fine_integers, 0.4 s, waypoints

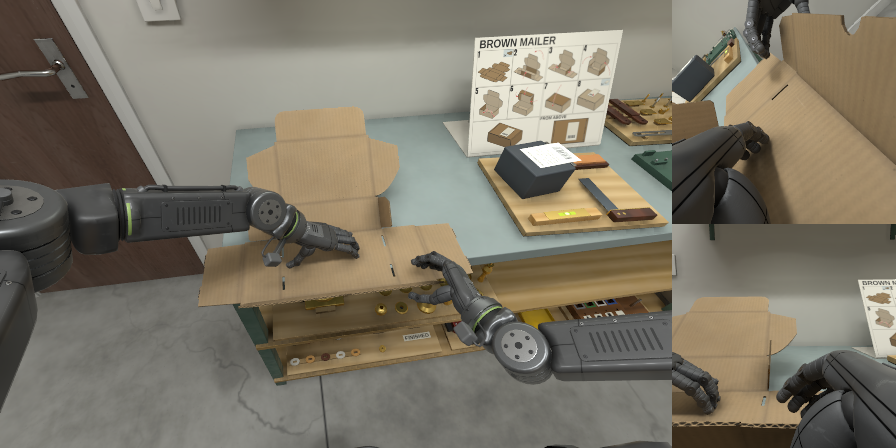R 408 -200 45, 49 61 -62, 87 -33 37, 49, tips 12 8 105, 18 69 105, 3 70 105, -11 70 102, -23 73 92. L 499 -34 -2, 1 -2 -100, -6 100 -2, 81, tips 13 31 89, 18 -110 89, 3 -110 91, -11 -111 88, -26 -106 69. Base. Head -8 49. Camera 127 -11 544, 65 -9 -75, -13 -99 0
40818,-19993,4465,-20635,-17076,-12719,4936,1225,766,10456,1774,6931,10540,326,6994,10545,-1055,6980,10223,-2271,7264,9196,49870,-3409,-239,-871,31287,-361,8060,1285,3072,8869,1781,-10993,8946,332,-11022,9066,-1066,-11084,8811,-2601,-10556,6931,0,0,0,-1336,8502

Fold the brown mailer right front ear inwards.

41196,-24886,2878,-21573,-16848,-13593,4891,1294,872,10452,1772,6983,10539,328,7045,10550,-1053,7036,10224,-2271,7164,9196,49758,-3379,-1136,-719,31394,-154,8060,893,2612,9208,1789,-10988,8949,357,-10634,9407,-1058,-11025,8874,-2641,-10569,6901,-2,-3,1,-1336,8503
